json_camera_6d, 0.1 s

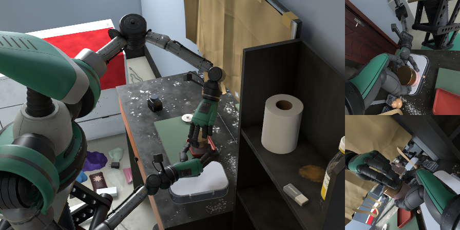R 91 111 1540, 30 -61 73, 95 15 -26, 53, tips 15 13 124, 24 81 125, 6 81 125, -10 43 56, -22 42 51. L 93 75 1520, 5 79 62, 47 -56 68, 59, tips 15 -9 125, 23 -84 126, 7 -83 125, -10 -40 66, -21 -39 60. Camera 1181, -4 -78 -62
{"right": {"position": [0.091, 0.111, 1.540], "rotation": [-0.049, -0.778, -0.627, 0.953, 0.151, -0.261], "gripper": 0.053, "thumb": [0.015, 0.013, 0.124], "index": [0.024, 0.081, 0.125], "middle": [0.006, 0.081, 0.125], "ring": [-0.010, 0.043, 0.056], "little": [-0.022, 0.042, 0.051]}, "left": {"position": [0.093, 0.075, 1.520], "rotation": [-0.880, -0.260, 0.397, 0.472, -0.562, 0.679], "gripper": 0.059, "thumb": [0.015, -0.009, 0.125], "index": [0.023, -0.084, 0.126], "middle": [0.007, -0.083, 0.125], "ring": [-0.010, -0.040, 0.066], "little": [-0.021, -0.039, 0.060]}}

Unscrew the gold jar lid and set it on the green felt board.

{"right": {"position": [0.091, 0.111, 1.539], "rotation": [-0.049, -0.778, -0.627, 0.953, 0.151, -0.261], "gripper": 0.038, "thumb": [0.018, 0.054, 0.112], "index": [0.021, 0.059, 0.121], "middle": [0.006, 0.063, 0.120], "ring": [-0.010, 0.043, 0.056], "little": [-0.021, 0.042, 0.051]}, "left": {"position": [0.093, 0.075, 1.519], "rotation": [-0.881, -0.259, 0.396, 0.472, -0.563, 0.679], "gripper": 0.052, "thumb": [0.015, -0.013, 0.125], "index": [0.023, -0.079, 0.126], "middle": [0.007, -0.078, 0.125], "ring": [-0.010, -0.040, 0.066], "little": [-0.021, -0.039, 0.060]}}
